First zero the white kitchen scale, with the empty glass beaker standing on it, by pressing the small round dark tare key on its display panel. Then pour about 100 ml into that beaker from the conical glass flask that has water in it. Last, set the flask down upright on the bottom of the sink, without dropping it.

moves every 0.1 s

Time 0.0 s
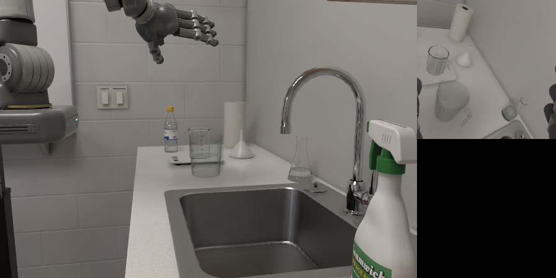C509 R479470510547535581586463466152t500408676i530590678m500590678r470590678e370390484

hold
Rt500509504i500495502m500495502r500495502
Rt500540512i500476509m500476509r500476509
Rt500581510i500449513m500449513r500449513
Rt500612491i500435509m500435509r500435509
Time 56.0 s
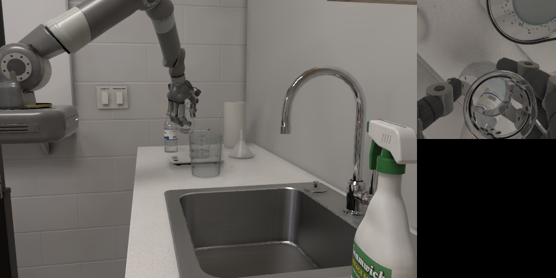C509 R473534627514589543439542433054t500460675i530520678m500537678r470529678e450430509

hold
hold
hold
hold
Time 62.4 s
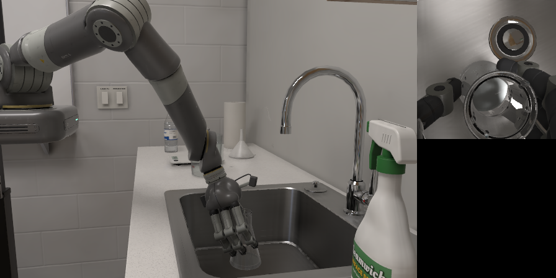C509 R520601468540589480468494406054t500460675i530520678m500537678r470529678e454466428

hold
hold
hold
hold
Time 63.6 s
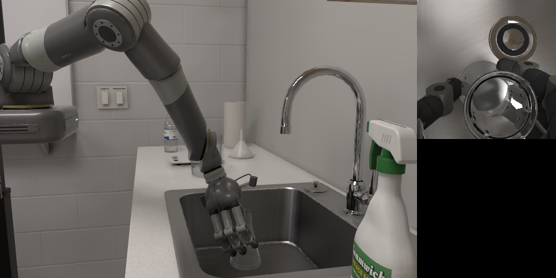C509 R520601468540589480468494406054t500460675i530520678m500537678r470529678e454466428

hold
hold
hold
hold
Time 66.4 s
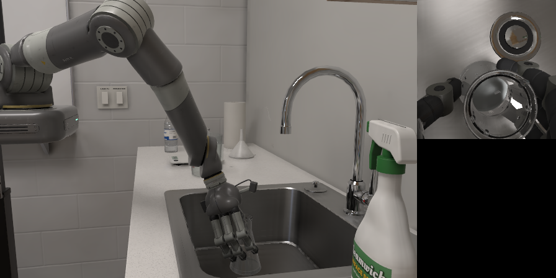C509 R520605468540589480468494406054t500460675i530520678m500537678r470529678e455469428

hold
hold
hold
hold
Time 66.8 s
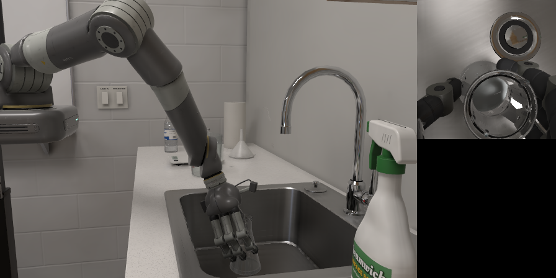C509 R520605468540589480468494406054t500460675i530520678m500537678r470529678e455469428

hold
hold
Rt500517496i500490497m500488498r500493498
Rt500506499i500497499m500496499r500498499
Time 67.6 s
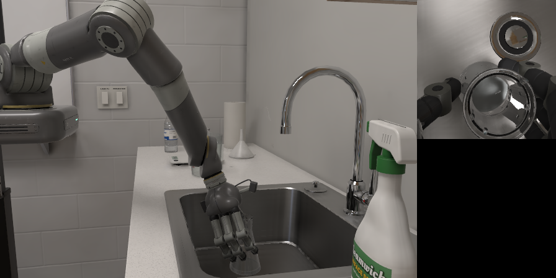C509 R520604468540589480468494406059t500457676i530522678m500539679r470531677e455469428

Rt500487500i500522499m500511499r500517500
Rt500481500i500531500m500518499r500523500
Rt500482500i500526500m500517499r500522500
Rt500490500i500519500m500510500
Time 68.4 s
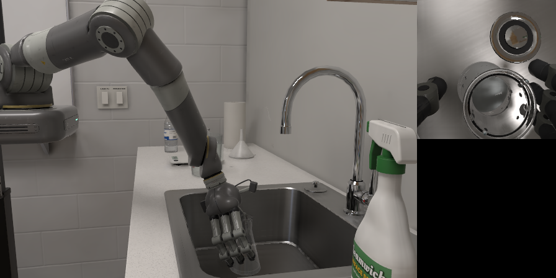C509 R520604468540589480468494406096t500439676i530558678m500559678r470558678e455469428

hold
hold
R499490500
R498478501
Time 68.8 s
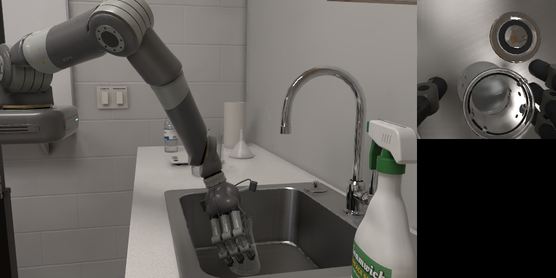C509 R520603468540589480468494406096t500439676i530558678m500559678r470558678e454467428

R496464502e491469501
R492456504e487462501
R489453505e484459503
R488453506e482458505
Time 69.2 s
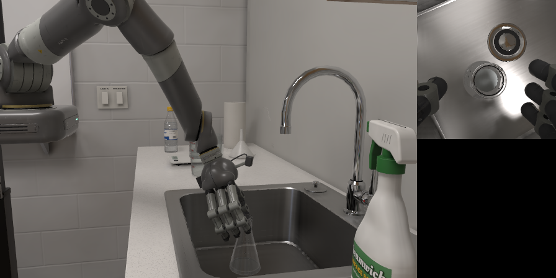C509 R517585470541589481468494406096t500439676i530558678m500559678r470558678e449451429

R487454507e481458507
R486454507e479459508
R485454507e476460510
R485456507e474462511
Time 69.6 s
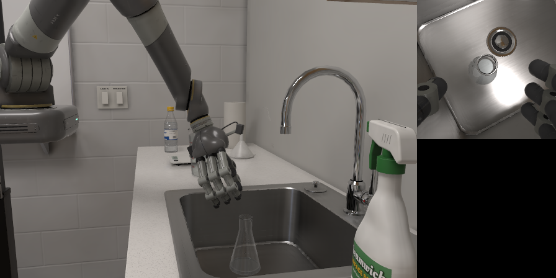C509 R511564473541589480468494406096t500439676i530558678m500559678r470558678e439433432

R488464507e478470510
R492474505e484479507
R496487502
hold
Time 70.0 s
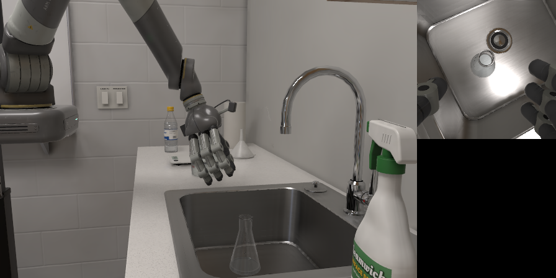C509 R507553475540589480468494406096t500439676i530558678m500559678r470558678e431423435

hold
hold
hold
hold
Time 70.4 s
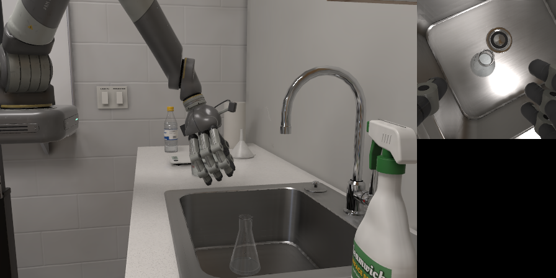C509 R507553475540589480468494406096t500439676i530558678m500559678r470558678e431423435

hold
hold
hold
hold
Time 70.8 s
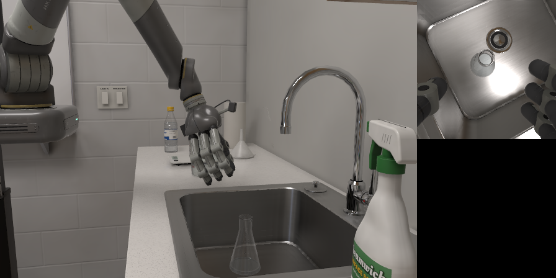C509 R507553475540589480468494406096t500439676i530558678m500559678r470558678e431423435

hold
hold
hold
hold
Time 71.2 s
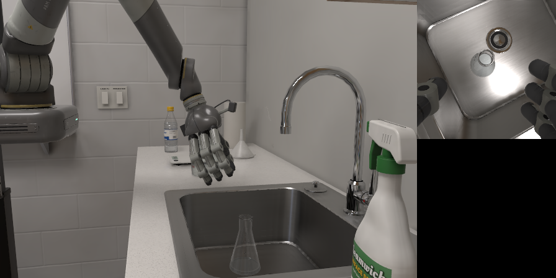C509 R507553475540589480468494406096t500439676i530558678m500559678r470558678e431423435

hold
hold
hold
hold
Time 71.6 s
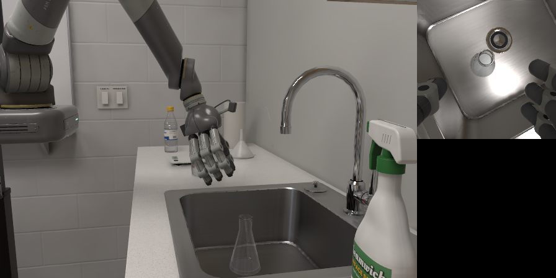C509 R507553475540589480468494406096t500439676i530558678m500559678r470558678e431423435

hold
hold
hold
hold
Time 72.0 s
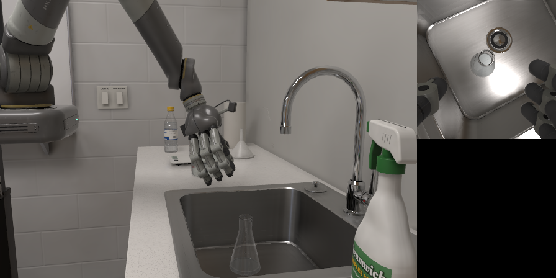C509 R507553475540589480468494406096t500439676i530558678m500559678r470558678e431423435

hold
hold
hold
hold
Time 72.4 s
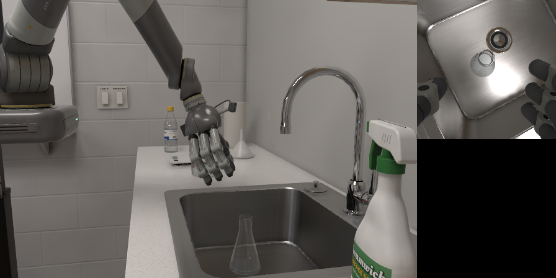C509 R507553475540589480468494406096t500439676i530558678m500559678r470558678e431423435

hold
hold
hold
hold
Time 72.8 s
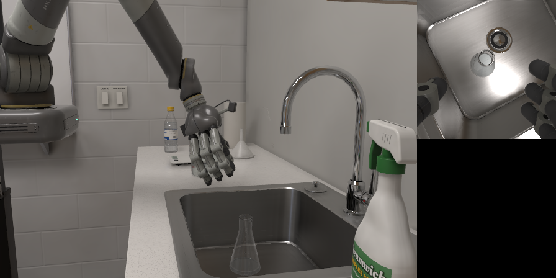C509 R507553475540589480468494406096t500439676i530558678m500559678r470558678e431423435

hold
hold
hold
hold
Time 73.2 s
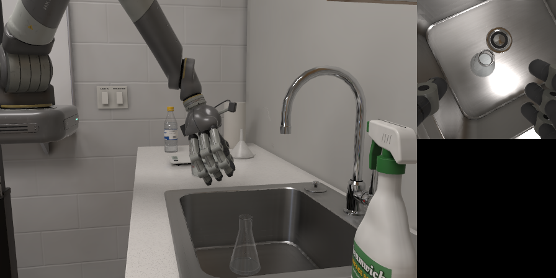C509 R507553475540589480468494406096t500439676i530558678m500559678r470558678e431423435

hold
hold
hold
hold
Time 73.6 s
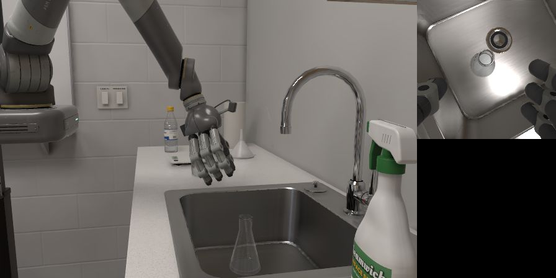C509 R507553475540589480468494406096t500439676i530558678m500559678r470558678e431423435

hold
hold
hold
hold
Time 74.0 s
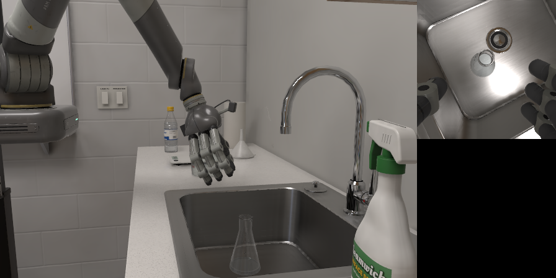C509 R507553475540589480468494406096t500439676i530558678m500559678r470558678e431423435

hold
hold
hold
hold
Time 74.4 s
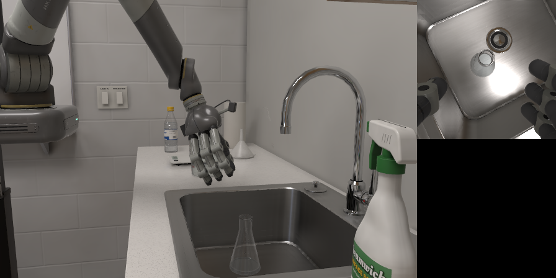C509 R507553475540589480468494406096t500439676i530558678m500559678r470558678e431423435

hold
hold
hold
hold
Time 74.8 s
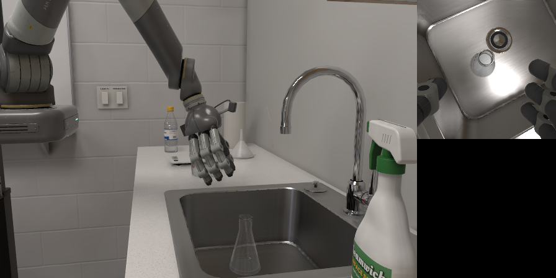C509 R507553475540589480468494406096t500439676i530558678m500559678r470558678e431423435

hold
hold
hold
hold
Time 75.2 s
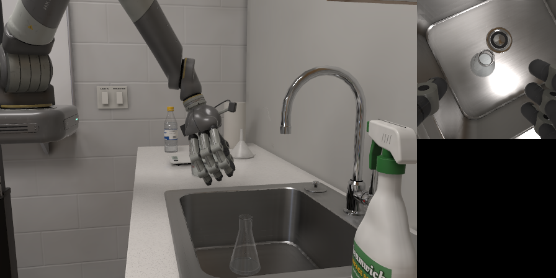C509 R507553475540589480468494406096t500439676i530558678m500559678r470558678e431423435

hold
hold
hold
hold
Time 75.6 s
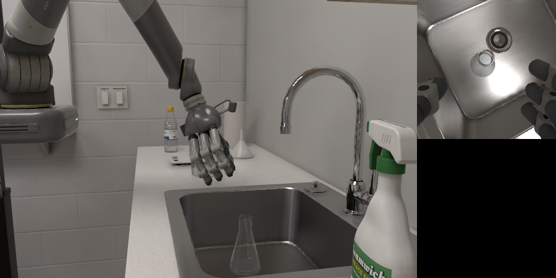C509 R507553475540589480468494406096t500439676i530558678m500559678r470558678e431423435

hold
hold
hold
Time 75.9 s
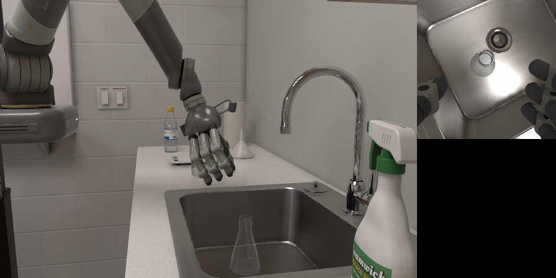C509 R507553475540589480468494406096t500439676i530558678m500559678r470558678e431423435

hold
hold
hold
hold
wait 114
done
